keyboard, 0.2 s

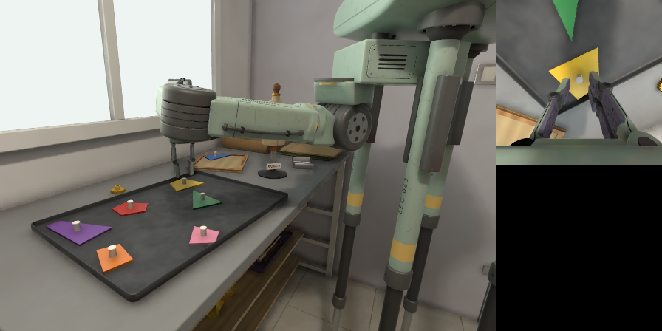R -202 262 859, 0 100 0, -92 0 -39, 33. Base. Camera 319, 1 27 96, 100 -2 0

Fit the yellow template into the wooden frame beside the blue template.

> f14
